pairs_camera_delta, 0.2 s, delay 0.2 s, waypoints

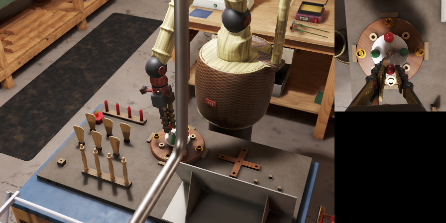R 3 59 1741, 16 81 57, -41 58 -71, 23. Base. Camera 1245, -3 -78 -62

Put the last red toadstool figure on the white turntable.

position x=+0 y=+8 z=+6 rotation rx=-0.7 ry=+0.1 rz=-0.5 grip=-21 | base forward=+0 left=+0 turn_left=+0.0
